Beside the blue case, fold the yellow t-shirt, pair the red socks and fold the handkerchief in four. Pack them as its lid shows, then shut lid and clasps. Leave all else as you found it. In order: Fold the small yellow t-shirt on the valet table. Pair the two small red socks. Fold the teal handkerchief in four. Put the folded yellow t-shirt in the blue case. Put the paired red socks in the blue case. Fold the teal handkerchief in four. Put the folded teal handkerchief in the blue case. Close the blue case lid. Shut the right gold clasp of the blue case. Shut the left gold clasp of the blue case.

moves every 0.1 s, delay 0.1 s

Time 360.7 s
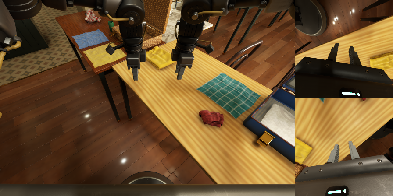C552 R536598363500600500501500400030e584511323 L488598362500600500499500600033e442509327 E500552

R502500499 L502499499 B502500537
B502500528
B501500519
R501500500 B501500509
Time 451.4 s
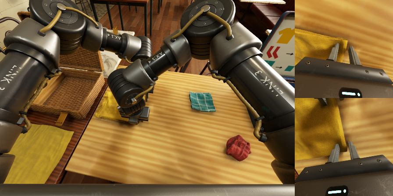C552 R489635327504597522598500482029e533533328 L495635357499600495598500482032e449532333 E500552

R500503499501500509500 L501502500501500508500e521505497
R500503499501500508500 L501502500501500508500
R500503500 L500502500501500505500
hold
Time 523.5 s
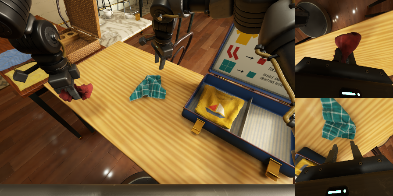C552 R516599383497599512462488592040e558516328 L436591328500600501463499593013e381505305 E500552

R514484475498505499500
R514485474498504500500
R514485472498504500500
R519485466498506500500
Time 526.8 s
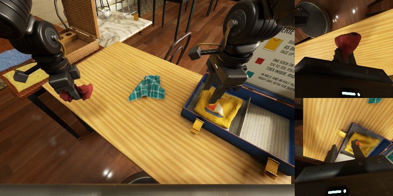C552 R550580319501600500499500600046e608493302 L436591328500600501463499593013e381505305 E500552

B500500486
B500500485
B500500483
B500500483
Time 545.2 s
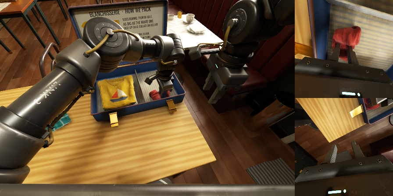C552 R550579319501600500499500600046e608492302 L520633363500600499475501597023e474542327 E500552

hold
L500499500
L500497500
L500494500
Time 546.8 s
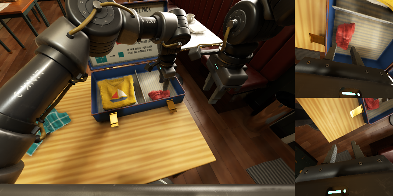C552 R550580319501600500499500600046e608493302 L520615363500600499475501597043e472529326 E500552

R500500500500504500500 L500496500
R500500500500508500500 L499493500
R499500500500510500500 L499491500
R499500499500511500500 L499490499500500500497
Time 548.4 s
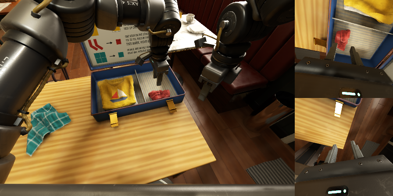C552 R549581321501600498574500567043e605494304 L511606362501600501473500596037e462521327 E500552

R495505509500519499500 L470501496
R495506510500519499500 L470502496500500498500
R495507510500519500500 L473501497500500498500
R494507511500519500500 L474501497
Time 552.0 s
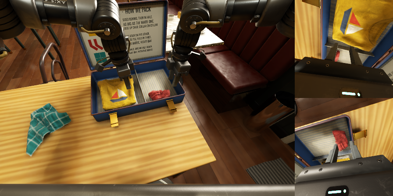C552 R530605359492600498520500402037e585520328 L478607358508600503471500596037e420520330 E500552

R498502505500519500500
R498502503500520500500e500503501
R498501502500520500500
R499501501500518501500e501498499
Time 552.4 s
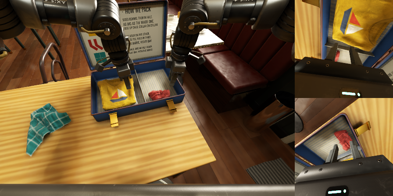C552 R528606361492600500492500400037e584522329 L478607358508600503471500596037e420520330 E500552

R500500501500511501500
hold
hold
hold
B500500502
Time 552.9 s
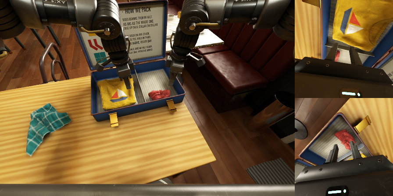C552 R528606362491600501479499402037e585522328 L478607358508600503471500596037e420520330 E500552

B500500509
B500500519
B500500531
R498500500 L497500500 B500500541
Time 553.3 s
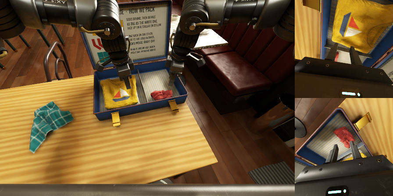C552 R528606362491600501479499402037e585522327 L478607358508600503471500596037e420520331 E500552

B500500549
R498500500 B500500556
L500499499 B500500564
B500500570
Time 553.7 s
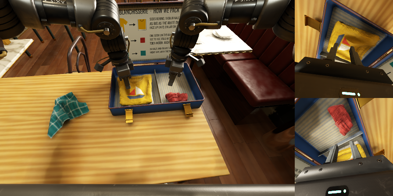C552 R528606362491600501479499402037e587522326 L477607358508600503471500596037e422520332 E500552

B500500575
R499499500 B500500580
L499500499 B500500581
B500500582
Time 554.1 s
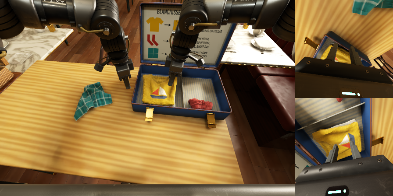C552 R528606362491600501479499402037e587522326 L477607358508600502471500596037e422520332 E500552

B500500582
B500500581
B500500577
B500500573
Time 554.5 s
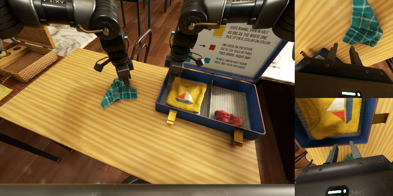C552 R528606362491600501479499402037e587522326 L477607358508600502471500596037e422520332 E500552

B500500568
B500500561
L501500500 B500500555
R501500499 B500500545
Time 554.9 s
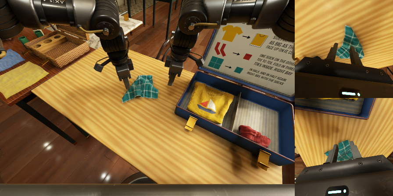C552 R528606362491600501479499402037e586522327 L477607358508600503471500596037e421520331 E500552

L502500500 B500500535
B500500524
R502500500 L502499500 B500500515
R502500500 L502499500
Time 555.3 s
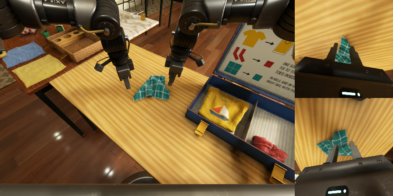C552 R528606362491600501479499402037e585522328 L478607358508600503471500596037e420520330 E500552

hold
hold
hold
hold
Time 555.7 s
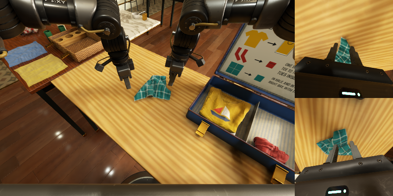C552 R528606362491600501479499402037e584522328 L478607358508600503471500596037e420520330 E500552

R500503500 L501503500500507500500
R500506500 L503506500500513501500
R501508500 L505507500500516501500
R501508501 L505507501501516501500
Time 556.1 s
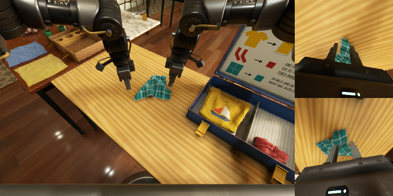C552 R528608362491600501479499402037e585523329 L479609358507600502483500598037e421521330 E500552

R500508500 L504508501501516501500
R499507500 L503508500501515501500
R500508500 L503507500500515501500
R500508500 L503507500500514501500
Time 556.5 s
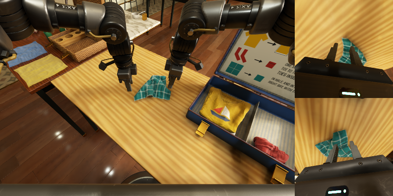C552 R528611362491600501479499402037e585525330 L480612359506600501508499600037e425522331 E500552

R500508500500499500500 L504507500500514501500
R500507500 L503507500501513501500
R500507500 L503507500501512501500
R500508500 L503508500501513501500
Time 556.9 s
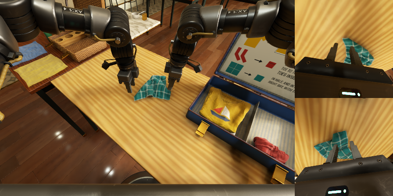C552 R528614362491600501480499402037e584527330 L481615359505600500524498597037e427523332 E500552

R500511500 L503510500500515501500e510500501
R500514501 L503513500500517502500
R499515501 L504514500501518502500
R499516500 L504515500501518502500
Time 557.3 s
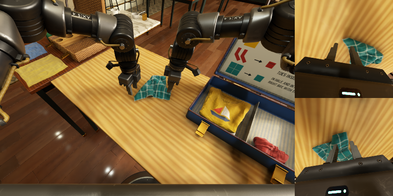C552 R528619362491600501480499402037e584530331 L483620359503600500546499589037e431523332 E500552

R499516500 L503516500500517501500
R499516500 L502516499500516501500
R499516500 L502515499500512501500
R499514500501500499500 L502513500500509501500
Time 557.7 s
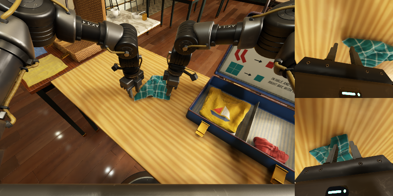C552 R528626362491600501480499402037e583535332 L484626359501600500566500576037e435527333 E500552

R499513500 L501512500500505501500
R500511500500500500500 L500511500
R500510500 L500510500501501500500
R500510500 L500509500
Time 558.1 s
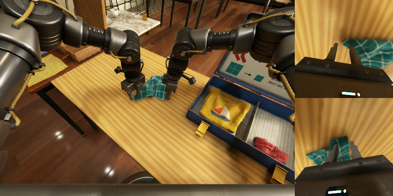C552 R528631363492600501480500402037e582539333 L485631359500600500570500571037e437530334 E500552

R499509500 L500508499
R500508500 L500507500
R500507500e499500500 L500506500
R500506499e500499500 L500505500
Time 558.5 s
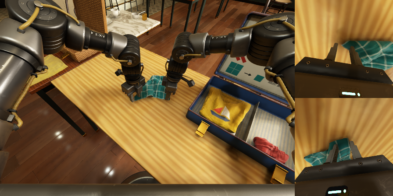C552 R528635363491600501480500402037e582541333 L485635359500600500571500571037e438533334 E500552

Re500500500 L500503500
L500501500
hold
R500500500
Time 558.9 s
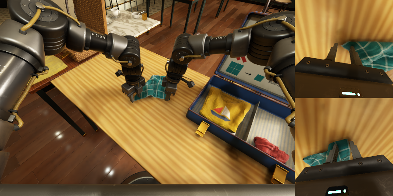C552 R528636362492600501480500402037e582541333 L485636359500600500571500571037e438533335 E500552

hold
R500501500 L500501500
R500502500 L500502500
R500503500 L500503500
R500503500 L500503500
R500503500 L500503500
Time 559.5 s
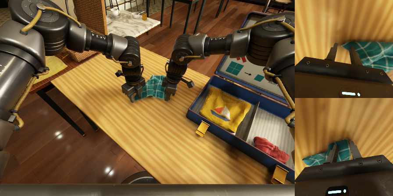C552 R528637363492600501480500402037e581541333 L485636359500600500571500571037e438534335 E500552

R500503500 L500503499
R499503500 L500503499
R499503500 L500503500
R500503500 L499503500
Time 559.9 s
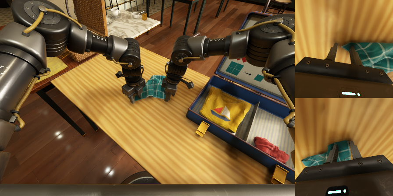C552 R527638363492600501480500402037e581542333 L485638359500600500571500571037e438535335 E500552

L499503500
L500503500
R500503500500500500497 L500504500499500500496
hold
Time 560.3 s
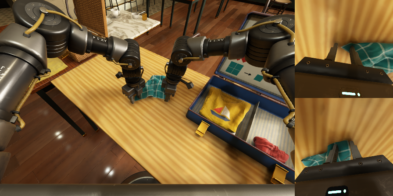C552 R527638363492600502480500402037e581543334 L485638359500600501571499571037e438535335 E500552

L500503500499500500494
R500503500499500500494
L499503500
hold
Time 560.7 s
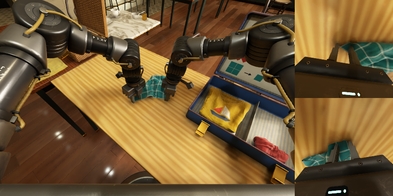C552 R527638363492600502480501402030e581543334 L485638359501600500570499571030e438535335 E500552

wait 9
L499504500
L499503500500500501500
hold
hold
hold
L499504500
hold
R500504500 L499503500
hold
R500503500
hold
hold
L499504500
hold
L499503500
hold
hold
R500504500
hold
R500503500 L499504500
hold
hold
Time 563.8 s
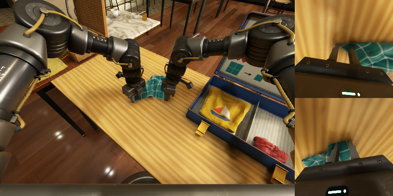C552 R527638363492600502480501402030e581543334 L485638359500600501571499571030e438535335 E500552

L499503500
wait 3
L499504500
hold
R500504500 L499503500
hold
R500503500
L499504500
hold
L499503500
hold
hold
L499504500
R500504500499500501496 L499504500499500500495
L499503500
R500503500
R500503500499500500497
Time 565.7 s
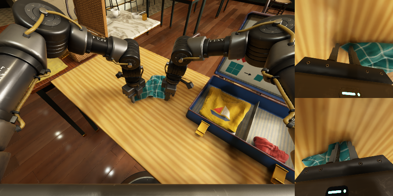C552 R527638363491600502480500402026e581543334 L485638359501600500571499571025e437536335 E500552

L499504500
hold
R500503500500500500497 L499503500500500501496
hold
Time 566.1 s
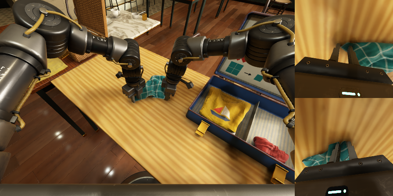C552 R527638363492600502480500402020e581543334 L485638359501600501571499571021e437536335 E500552

R501503500499500500496 L499503500499500501495
L500504501
R500504500499500500496 L500504501499500500496
R500503500500500500500
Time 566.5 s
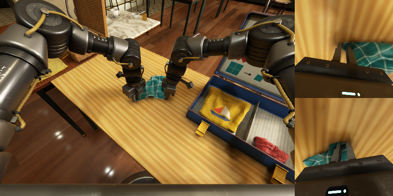C552 R527638363492600502480500402013e581543334 L485638360500600500571499571013e438536335 E500552

R500503500500500500497 L499503500500500501496
hold
R501504500499500500497
R501503500
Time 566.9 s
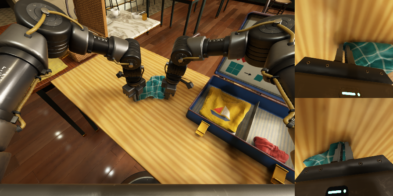C552 R527638363492600502480500402005e581543334 L485638360500600501571499571008e438536335 E500552

L500504500499500500495
L500504501
hold
L500503501
R500504501
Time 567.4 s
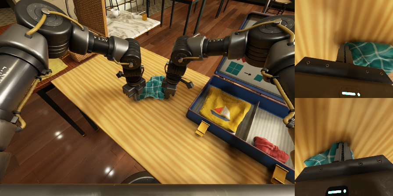C552 R527638363492600502480500402004e581543334 L485638360500600500571500571002e438536335 E500552

hold
R500503500500500500495
L500504500
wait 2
L500503500
hold
R501504501
hold
R501503501
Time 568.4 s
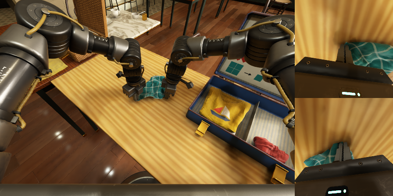C552 R527638363492600502480500402002e581543334 L485638360500600500570500571002e439536335 E500552

L500504500
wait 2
R500499500500499500500 L499499501500502500500
R500494500500498500500 L498494502500505500500
R500489500500498500500 L498489503500506500500
R499486498499498499500 L498486502500506500500
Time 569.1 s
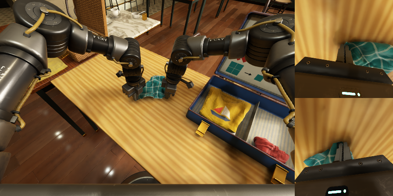C552 R527637363492600502481500402002e581542333 L485637360500600500573500569002e438535335 E500552

R499484497499497499500 L498485500500506500500
R498484498500497500500 L497484501499506500500
R499484498500497500500 L497483501499506501500
R499483498 L499483500500506501500
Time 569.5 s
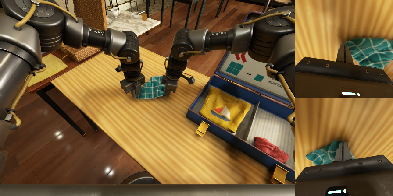C552 R527631362492600501485500401002e581538333 L484631360500600500578500562002e437530334 E500552

R498481498500497500500 L499482499500506500500
R498481496500497500500 L498481498500506500500
R498479495500497500500 L497479498500507500500
R499478494500496500500 L497477496500507500500
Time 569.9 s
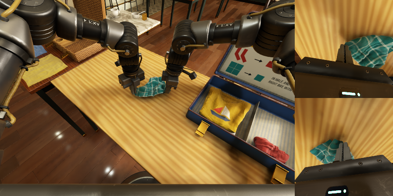C552 R526623361492600501489500401002e581533332 L483624360500600500583500555002e436524332 E500552

R500475493500496500500e501479495 L497475494500507500500e494478493
R500474492499496500500 L496474493500507500500e494477492
R499472491499496500500 L495473492500507500500e493477491
R499473491500496500500 L494473492500506500500
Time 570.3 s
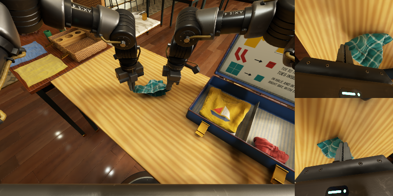C552 R526614359492600500494500400002e582525330 L482614358500600500589500546002e434516330 E500552

R499473491500497500500 L495472492499505500500
R500473491500498500500 L495472492499504500500
R499473491e500477491 L496474492
R499475492e498473489 L496475493500501500500
